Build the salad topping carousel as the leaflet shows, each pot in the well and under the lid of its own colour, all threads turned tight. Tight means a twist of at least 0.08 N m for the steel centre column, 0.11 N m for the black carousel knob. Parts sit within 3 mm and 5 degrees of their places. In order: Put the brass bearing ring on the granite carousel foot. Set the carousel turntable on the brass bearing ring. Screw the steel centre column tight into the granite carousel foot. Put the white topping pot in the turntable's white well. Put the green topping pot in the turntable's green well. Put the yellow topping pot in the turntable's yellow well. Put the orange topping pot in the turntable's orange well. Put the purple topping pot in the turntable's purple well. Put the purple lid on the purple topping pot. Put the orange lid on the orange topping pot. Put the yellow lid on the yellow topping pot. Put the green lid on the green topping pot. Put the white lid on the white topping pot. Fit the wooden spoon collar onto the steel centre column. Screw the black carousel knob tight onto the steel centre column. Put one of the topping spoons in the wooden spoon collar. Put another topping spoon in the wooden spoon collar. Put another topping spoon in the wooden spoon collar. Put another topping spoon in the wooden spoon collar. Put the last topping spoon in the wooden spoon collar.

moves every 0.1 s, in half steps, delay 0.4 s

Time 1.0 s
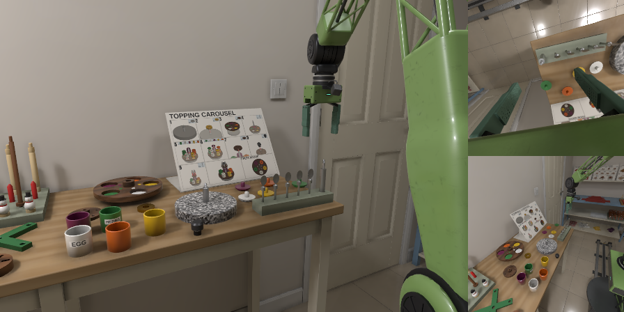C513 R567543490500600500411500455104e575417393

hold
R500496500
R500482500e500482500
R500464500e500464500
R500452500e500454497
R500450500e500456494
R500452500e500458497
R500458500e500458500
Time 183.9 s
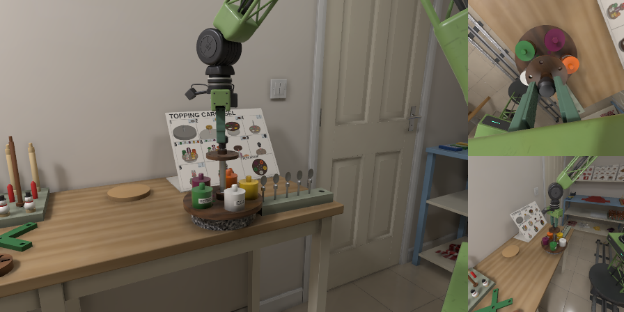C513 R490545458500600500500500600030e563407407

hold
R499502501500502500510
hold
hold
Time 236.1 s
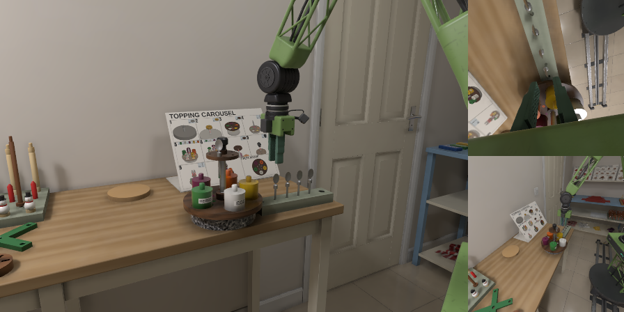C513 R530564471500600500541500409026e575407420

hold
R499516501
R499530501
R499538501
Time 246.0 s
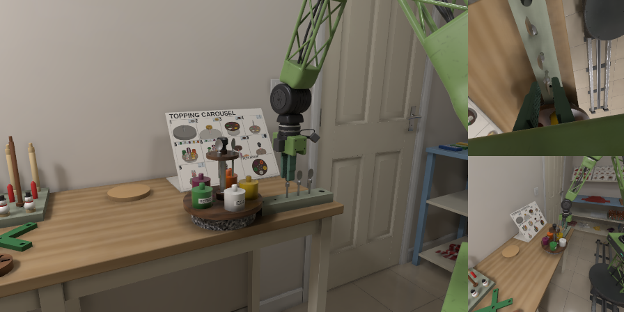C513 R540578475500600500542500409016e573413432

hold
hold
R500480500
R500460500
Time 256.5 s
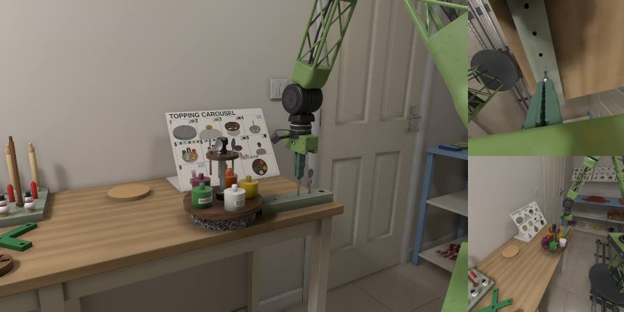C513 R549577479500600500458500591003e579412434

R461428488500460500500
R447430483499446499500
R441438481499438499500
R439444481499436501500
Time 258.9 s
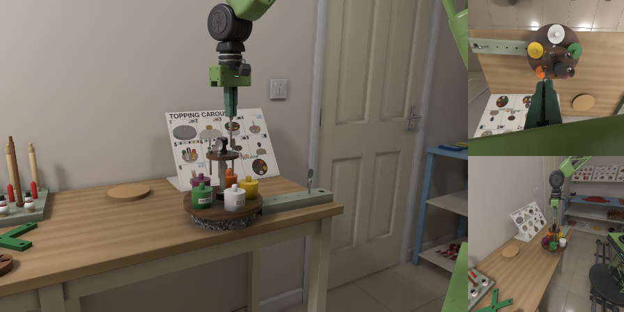C513 R497530463500600500426500432003e573403404

R503518497
R501520499
R501516501
R500510500
R500504500
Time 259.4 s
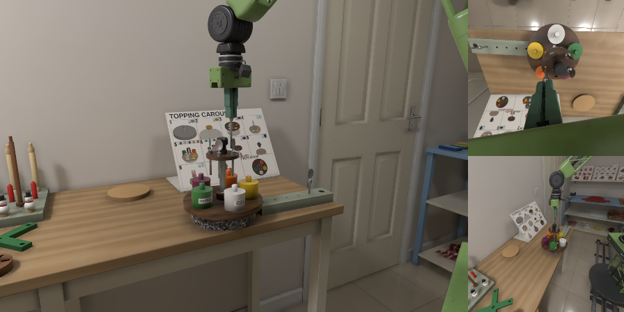C513 R498531463500600500426500433003e573403404

hold
hold
R500522500
R500542500
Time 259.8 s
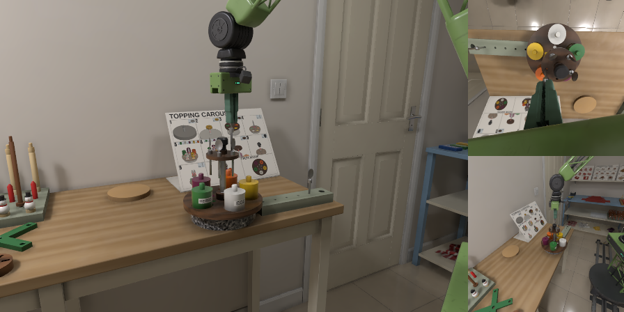C513 R498534463500600500426500433003e571403405

R499554501
R501550499
R500540500
R500528500500500500510
R500514500500500500507
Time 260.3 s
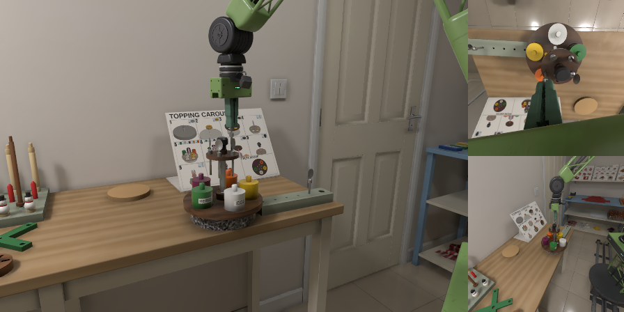C513 R498539463500600500426500433003e569405407

hold
hold
hold
hold
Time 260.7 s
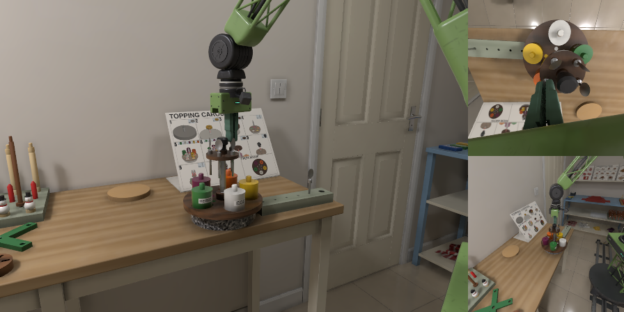C513 R498548463500600500426500433009e565407410

R501484501
R503468503
R504462501
R504468501500498500500
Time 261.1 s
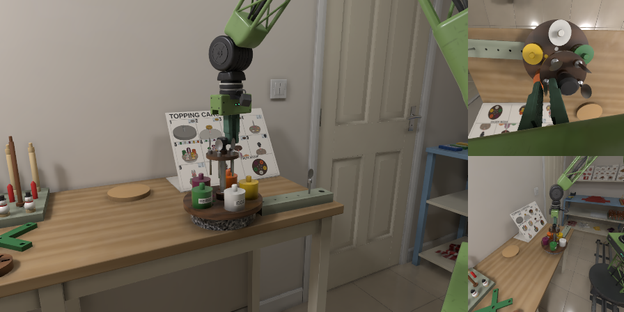C513 R498548463500600500426500433013e565407410

R514472505500490500500
R533474512500480500513
R560490521500464500500
R581510527500452500500
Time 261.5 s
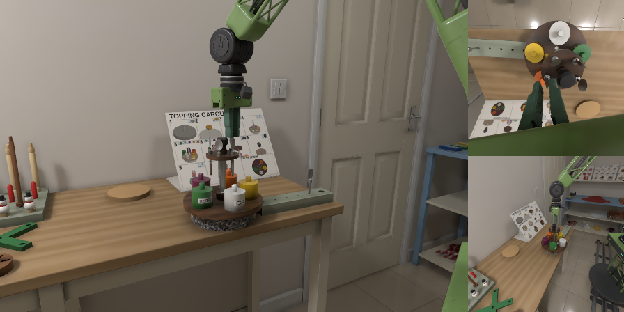C513 R498543463500600500426500433013e568406408

R593526530500444500500
R597532531500442500500
R596534532500442500500
R596534532500444497500
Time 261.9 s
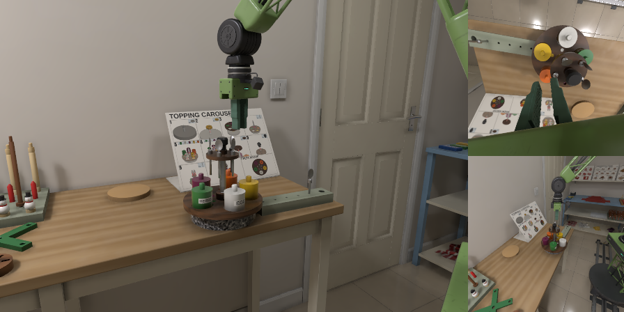C513 R505538466500600500437500422024e574403407

R594536531500444497500
R594536531501442499500
R596538532500442500500
R591542528500446500500
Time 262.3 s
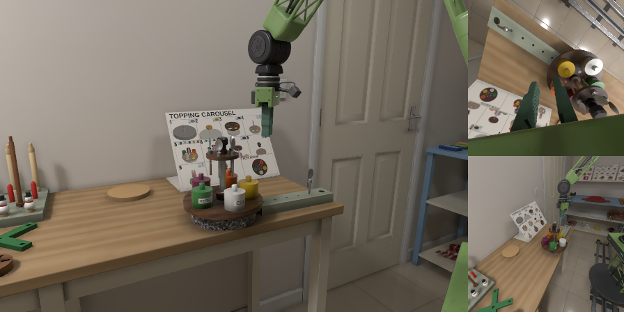C513 R526545473499600500475500403026e582402411

R573556525501456499500
R553564517501468499500
R529558510501482499500
R513544504501492499500
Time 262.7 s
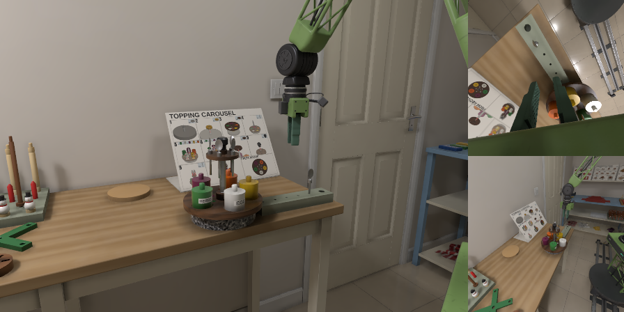C513 R546552479500600500517500401026e589402417

R503522500
R500510500
hold
R500500500
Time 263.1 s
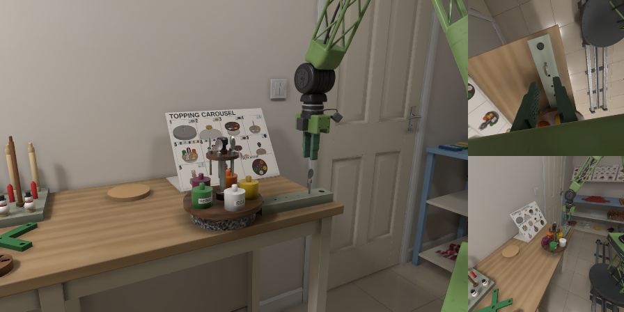C513 R558565484500600500541500409026e590406427

hold
hold
hold
R501514501
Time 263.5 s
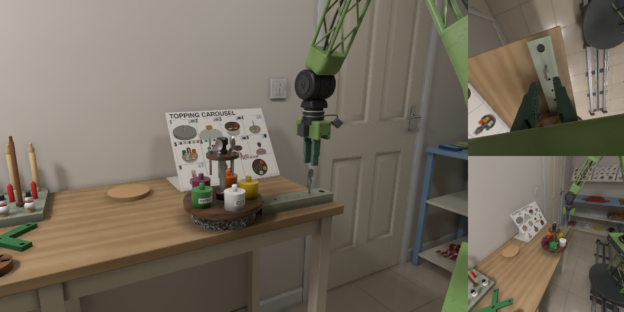C513 R558568483500600501542500409026e589407429

R502530504
R502538504
R501534501499500501500
R501526501
R501520501
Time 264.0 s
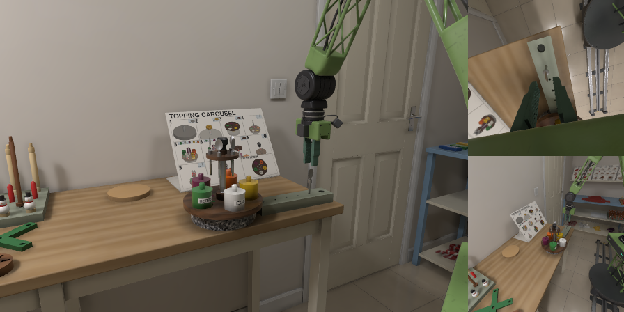C513 R559569484500600501542500409026e588407430

R500512500
hold
hold
R501498499500500500474
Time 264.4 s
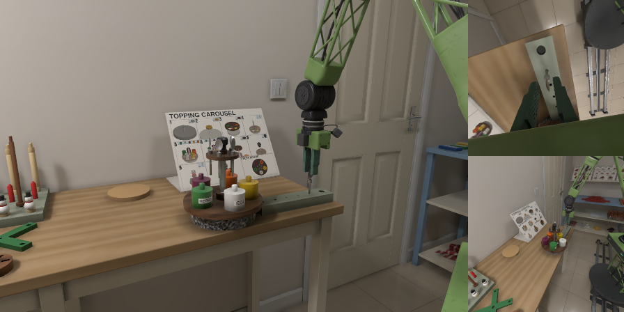C513 R559576484500600500542500409026e586411436

hold
R500500500
hold
hold
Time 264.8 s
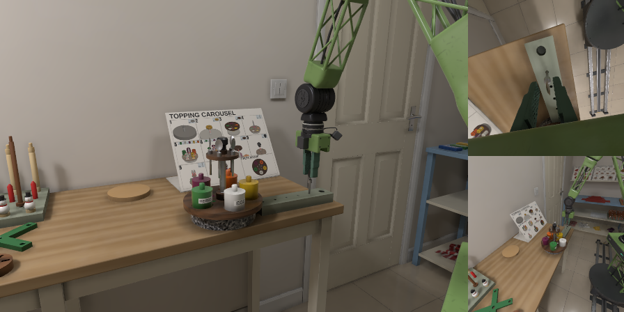C513 R559578484500600500542500409026e585412438

hold
hold
hold
R500480500
